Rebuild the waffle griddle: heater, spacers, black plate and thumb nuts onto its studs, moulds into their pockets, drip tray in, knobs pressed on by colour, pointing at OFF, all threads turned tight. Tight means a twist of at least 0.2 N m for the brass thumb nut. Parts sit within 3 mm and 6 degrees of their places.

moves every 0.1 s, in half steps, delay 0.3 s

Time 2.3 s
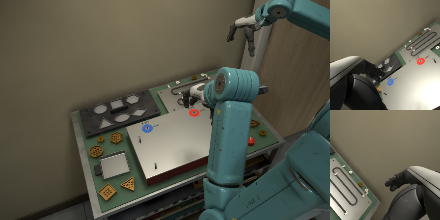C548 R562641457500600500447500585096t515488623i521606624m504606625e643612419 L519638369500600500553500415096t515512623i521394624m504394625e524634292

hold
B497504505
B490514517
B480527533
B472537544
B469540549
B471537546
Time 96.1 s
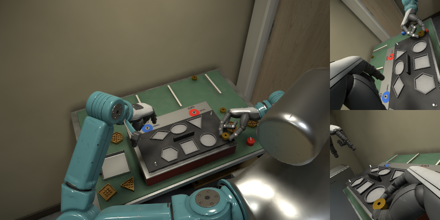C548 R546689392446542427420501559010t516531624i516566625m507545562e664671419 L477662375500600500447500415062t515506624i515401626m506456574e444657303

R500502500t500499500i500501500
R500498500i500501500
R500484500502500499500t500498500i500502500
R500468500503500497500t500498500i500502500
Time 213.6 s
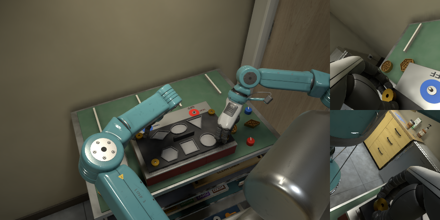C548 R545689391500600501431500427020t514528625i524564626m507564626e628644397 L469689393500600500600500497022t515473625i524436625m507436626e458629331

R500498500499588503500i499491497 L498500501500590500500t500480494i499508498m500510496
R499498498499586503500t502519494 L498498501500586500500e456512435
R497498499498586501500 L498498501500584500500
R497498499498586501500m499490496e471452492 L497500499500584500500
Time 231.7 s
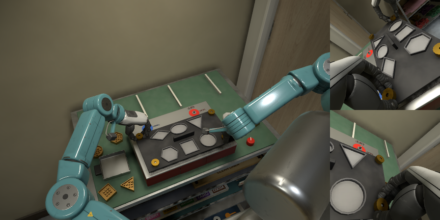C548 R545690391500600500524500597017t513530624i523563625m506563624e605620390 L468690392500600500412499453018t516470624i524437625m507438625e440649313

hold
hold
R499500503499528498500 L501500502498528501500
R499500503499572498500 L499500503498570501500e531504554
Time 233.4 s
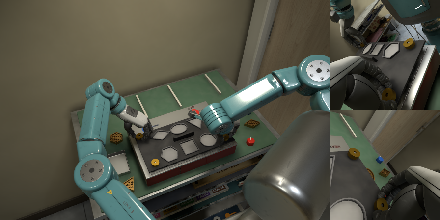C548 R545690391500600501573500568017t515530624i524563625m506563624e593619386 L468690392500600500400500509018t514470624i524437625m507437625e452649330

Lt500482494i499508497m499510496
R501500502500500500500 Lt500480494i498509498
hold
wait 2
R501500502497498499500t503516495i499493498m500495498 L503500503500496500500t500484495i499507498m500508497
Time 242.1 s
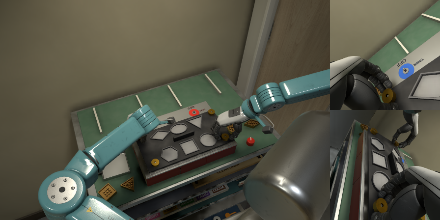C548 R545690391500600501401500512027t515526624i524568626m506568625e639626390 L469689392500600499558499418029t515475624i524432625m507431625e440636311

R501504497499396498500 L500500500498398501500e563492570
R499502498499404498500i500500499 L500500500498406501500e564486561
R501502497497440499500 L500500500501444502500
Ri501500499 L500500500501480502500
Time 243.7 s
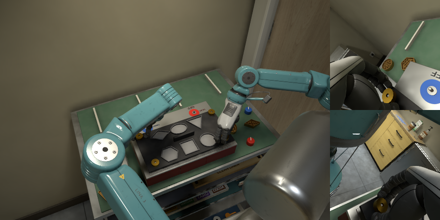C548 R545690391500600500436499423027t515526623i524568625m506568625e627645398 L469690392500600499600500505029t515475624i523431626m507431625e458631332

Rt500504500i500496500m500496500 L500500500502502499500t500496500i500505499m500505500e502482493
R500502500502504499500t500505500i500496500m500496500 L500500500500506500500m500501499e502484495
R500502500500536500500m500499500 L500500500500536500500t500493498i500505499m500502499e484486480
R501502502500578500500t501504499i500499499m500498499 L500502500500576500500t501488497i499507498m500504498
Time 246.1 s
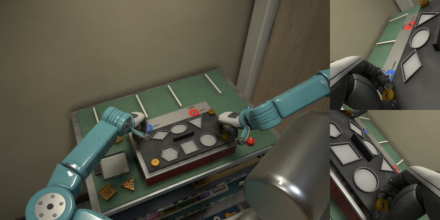C548 R545690391500600500448500586017t514530624i524562625m506562625e628627393 L469690392501600499471499404018t516470624i524438626m507437625e436637302

Rt509520494 L502498499502534499500t499483495i498510497
R500500500500510500500 L502498499501510502500t498481493i498511496m500506497
R500500500500502500500t511520494
hold
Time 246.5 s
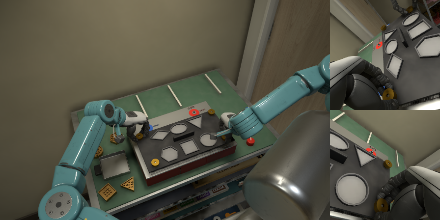C548 R545690391501600500501500600017t510530623i524561625m506562625e610623392 L469690392501600500425501434017t518470624i524438626m506438624e438648309

Lt497481494
hold
hold
L502496499
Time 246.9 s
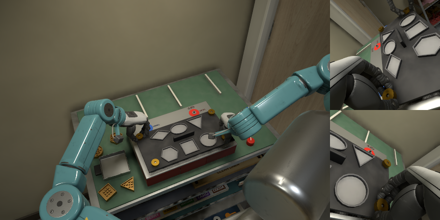C548 R545690391501600500502500600017t513530624i524561625m506562625e609623392 L469690392501600500424500435017t518470624i524438625m506438624e438649309

hold
Lt496481494
hold
Rt509521493
Rt506514496i498494498m500494497 L500496500500500500500t498487496i499507498m500504499
R502500499499500503500t501503500i500499500m500498500 L500496500500498500500t500497500i500502500m500501500
R502500499499496503500t500499500i500501500m500501500 L497496499501496502500t501501500i500499500m500499500
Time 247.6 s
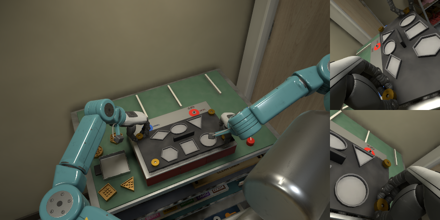C548 R545690391501600500502500600017t513530624i524561625m506562625e609622392 L469690392500600500424500435017t517470624i524438625m506438624e438649309

R504500499501492502500t500499500i500502500m500501500 L499498498501492502500t500501500i500499500
R501500497500478500500t500498500i500502500m500502500 L499500498500478500500t500502499i500498499m500498499
R501500497500446500500t500498500i500502500m500502500 L497500499498446501500t500502500i500498500m500498500
R500500500500422500500t500497500i500503500m500503500 L500500500500422500500t500503500i500497500m500497500
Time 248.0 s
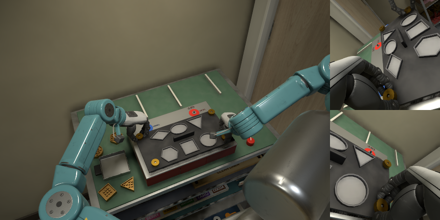C548 R545690391500600500500500600020t513528624i524563625m506564625e610623392 L469689392500600500426500433020t518472625i524436626m505437625e438648309

R502500499500442500500m500503500e561510502 L502498499502442499500i499497500
R500500500500476500500 L500500500502476499500
Lt499501500i500498500
Lm501499500
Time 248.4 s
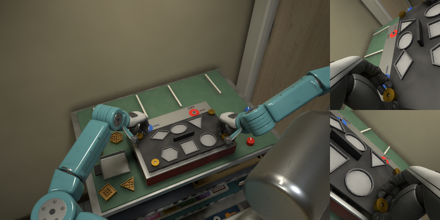C548 R545690391500600500461500592026t513526624i524566625m506566625e620625393 L469689392499600500458500409026t517474624i524433626m506434625e436646304

Lt498500500
Rt501500500 Lm501499501
Ri500501500m500501500
Rt502500500 L499502498m500499500
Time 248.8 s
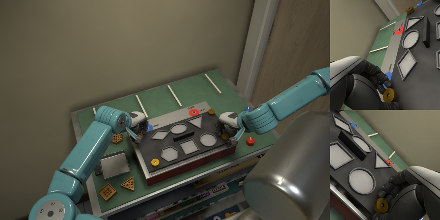C548 R545690390500600500457500590028t513525624i524567625m506568625e623625393 L468689392500600500462500408028t517475624i524431625m506433625e435646303

hold
L500502500
Ri499501500
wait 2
R499500498t500505500i500495500m500495500 L500500500499500498500t500495500i500506500m500505500
Rt500509500i500491500 L498500501m500509500
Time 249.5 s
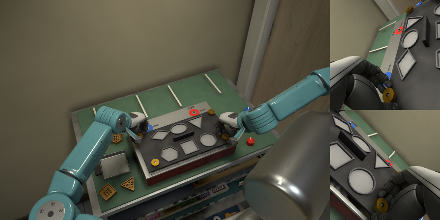C548 R545690390500600500457500590029t515525624i524569625m506569625e623625393 L468690392500600500462500408029t515475624i524431625m506431625e435646303

R499500498500502500500t500504500 Lt500495500i500506500m500504500
R499500498500506500500t500503500i500501500m501500500 L500500500500506500500t500496500i500501500m500499500
R499500498500522500500t501509497i499496498m500495498 L499500498500522500500t501489497i499506498m500504498
R500502500500538500500t503521492i498490496m500489495 L500500500500538500500t502478492i498512496m499511496e505504513
R498500501500540500500t504530488i498484495m499484493 L500502500500542500500t503470487i497518493m499516493
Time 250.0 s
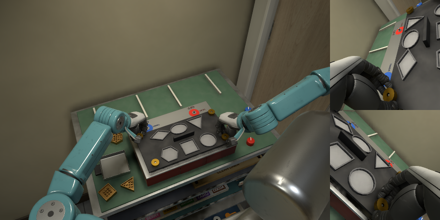C548 R545690390500600500457500590020t515529624i524564625m506565625e623625393 L468690392500600500462500408021t515472624i524435626m507436625e435646303

R500500500500536500500m499484493 L500500500500536500500
R500500500500530500500m499483493 L500500500500530500500t501471488i497519494m500514494
R503500501500526500500 L500500500500526500500i497518494
R503500501500524500500t507528488 L502500499500522500500t499475490i497517494m500512495
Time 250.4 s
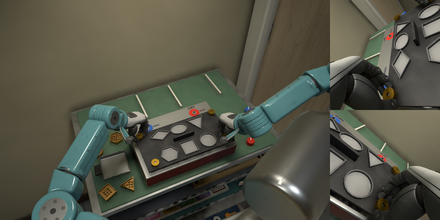C548 R545690390500600500478500597018t514532623i524563625m506565625e616624393 L468690392500600500442500418017t517468624i524436626m506437625e436647305

R502500499500522500500 L502500499498520501500t499471487i497518493m499513494
R502500499500518500500 L502500499498518501500
R503500501500514500500 L502500499500516500500t498471488
R503500501499514498500 L502500499500514500500m500512495
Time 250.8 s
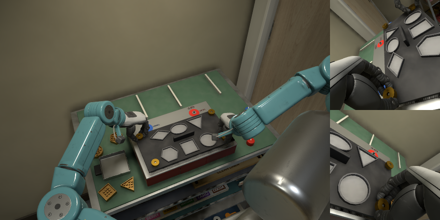C548 R544690390499600500497500600016t512532624i525561625m506565625e611623393 L468690392501600500428501431016t519468624i524436626m506438624e437649308

R500500500500516500500t510528488 L502500499500516500500
R500500500500516500500e486496497 L500500500500516500500
R500500500500514500500 L500500500500514500500t497471488i496517494
R500500500500512500500 L502500499500512500500
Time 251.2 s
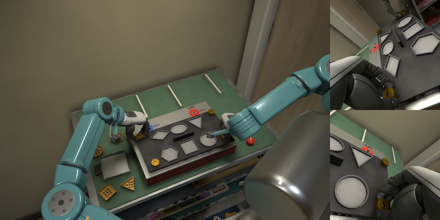C548 R544690390500600500509500600016t511532623i525562625m506565625e608623392 L468690392501600500420500440015t519468624i525437625m505439624e438650311

R503500501500510500500t512528488i496487495 L502500499500510500500
R501500502500508500500 L500500500500508500500t496471488
hold
hold
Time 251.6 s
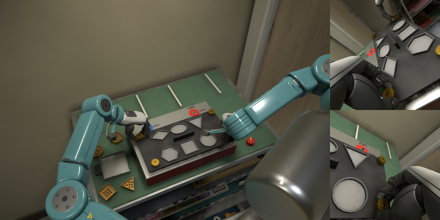C548 R544690390500600500519500598016t512532623i525562625m506565625e605623392 L468690392501600500415501448016t519468624i524437625m505439624e440650313

R502500499500498500500t509522492i498490496m499488495 L502500499501498502500t496478492i498514496m501509496
R504500499499496498500t503508498i499496499m500496499 L501500497501496504500t498492498i499505499m500503499
R504500499499492498500t498500500i500499500m500501500 L501500497501492502500t501500500i500499500m500499500
R502500499500486500500t498499500i500501500m500502500 L501500497500486500500t501501500i500498500
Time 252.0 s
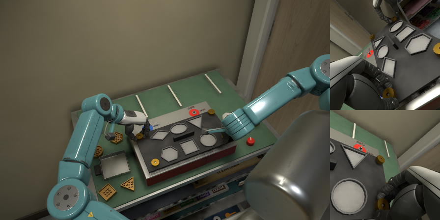C548 R544690390500600500522500598016t512532624i524562625m506564625e604623392 L468690392501600500413501450016t519468624i524436626m505439624e440650314

R502500499498468501500t499498500i500501500m500502500 L502500499500468500500t501501500i500498500m500499500
R502500499498448501500i500502500m500502500e549498505 L502500499500448500500t500502500i500498500m500499500e482484464
R502500499500438500500t500495500i500504500m500504500 L500500500500438500500t500504500i500495500m500496500
R502500499500442500500t501495500i499504500m500504500 L500500500500442500500t498505500m501495500
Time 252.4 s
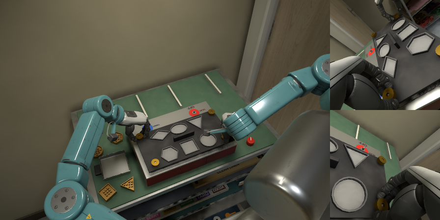C548 R545690390500600500517500599019t513530624i525564625m506566625e606623392 L468690392500600500416500446019t518470624i524435626m505437625e439650312

R500500500500464500500t502496500i499504500m500502500 L500500500500464500500t498503500m501495500
R500500500500486500500t502499500i499502500m500499500 L500500500502486499500t498501500i499498500m501498500
Ri499500500 Lt498500500i499501500
Ri500499500
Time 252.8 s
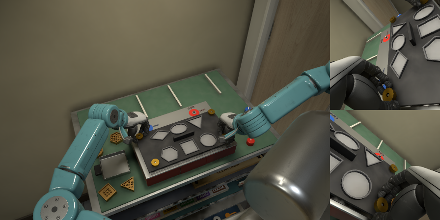C548 R545690390500600500476500597028t513526624i524568625m506570625e617624393 L468690392499600500444499417027t518474624i524431626m505433625e436647305

Rt501502500i500497500m500497500 Lt499497500i500504500m501502500
R498500501t501507500i501495500m500495500 Lt500495500i500506500m501505500
R496500501t501504500i500495500 L498500501497500499500t500495500i500506500
R498500501501502502500t500504500i500495500m500495500 L498500501497502499500t500495500i500506500m500505500
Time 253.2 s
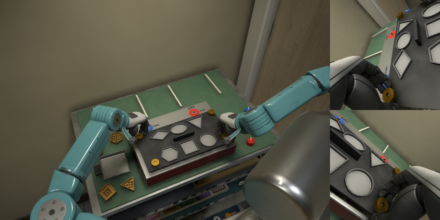C548 R545690390500600500469500595029t514525624i523569625m506569625e619624393 L468690392499600500450500414030t515475624i523430626m506431625e436646304

R500500500501506502500t500499500i500495500m500501500 L500500500500506500500t500496500i500502499m500505500
R500500500500522500500t500505499i500497499m500497499 L500500500500522500500t500494498i500505498m499503499
R497500499500538500500t502517495i499492497m500492496 L498500501500538500500t501482493i499510496m499507496
R499500498500540500500t503523492i498490496m500488495 L498500501500542500500t502473489i498515495m499512494
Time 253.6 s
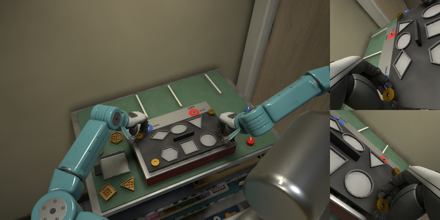C548 R545690390500600500471500596021t515529624i524564626m506565626e619624393 L468690392500600499449500414021t515471625i524436626m507436626e436646304

R500500500500536500500e466490494 L500500500500536500500t501478492i498513496m500509496
R501500502500530500500t504522492i498490497m499487495 L502498499500530500500t500478492i497515495
R502498499500526500500t504525491i498489497m499485494 L502498499500526500500t501475491i497517495m500509496
R502500499500524500500t505528489i498488496m499483493 L502498499500522500500t500472489i497518494m500511495
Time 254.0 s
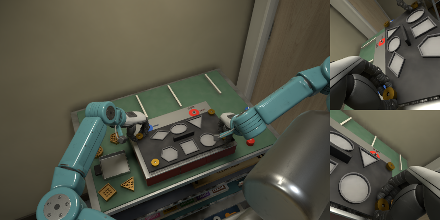C548 R544690390499600500494500600017t514531624i524562625m507565625e612624393 L468690392500600500429500429017t517469624i524436625m506438624e437648307

R503500501499520498500t506529488m499482492 L502498499500520500500t500471488i497519494
R504500499499518498500 L502498499500518500500i497519493
R504500499500516500500t508529488 L502498499500516500500
R504500500500516500500 L502498499500514500500e507494512
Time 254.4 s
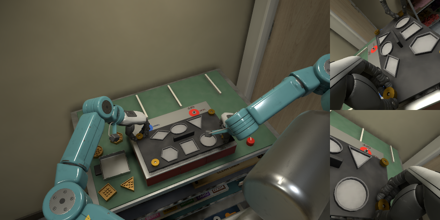C548 R544690390499600500513500599016t513531624i524560625m507565625e607623392 L468690393500600500418500443016t518468624i524436626m506438624e439650311

R504500500500516500500 L502498499500514500500
R504500500500516500500e487494494 L502498499499516503500t497471487
R503500501499514498500e488486492 L502500499498516501500
R504500500499512498500t510529488e493484492 L501498497500514500500
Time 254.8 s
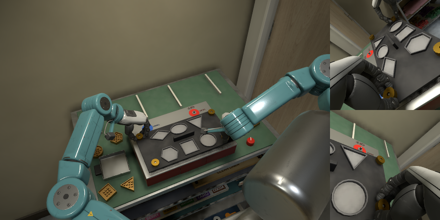C548 R544690390499600500524500597016t512532623i525560625m506565625e604623392 L468690393501600500412500452016t519468624i525436626m506439624e440650314

R504500500500510500500e492484490 L502498499500510500500
R504500500500508500500 Lt496472488
hold
L502498499500502500500
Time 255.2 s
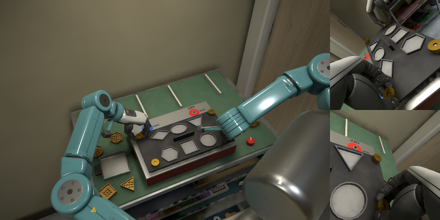C548 R544690391500600500532500595015t512532623i525560625m506565625e601621390 L468690393500600500408500461016t519468624i525436626m506439624e442649317

Rt512529487i496489495
Lt495472488
Rt509523492i497491497m500486495 Lt496478492i497514495m500508497
R506500498500498500500t503508498i500496499m500495498 L501498497501500502500t498492498i499505499m500503499
R509500496498496501500t499500500i501499500m500501500 L503498497503496501500t500501500i500499500m500499500
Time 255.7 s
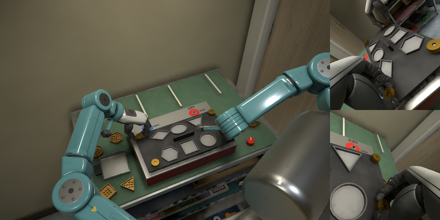C548 R544690391500600500534500594016t512532623i525560625m506565625e601620389 L468690393500600499407500462016t519468624i525436626m506439624e442650317

R507500497497492499500t499499500i501500500m499501500 L503500497501492502500t500501500i500499500m500499500
R506500498499484498500t499498500i500500499m500502500 L501500497500490500500t500501500i500498500m500498500
R504500499500460500500t499498500i499501500m500503500 L499500498500490500500t500501500i500497500m500498500
R504500499500434500500t499495500i499504500m500504500 Lt499504500i500495500m500495500
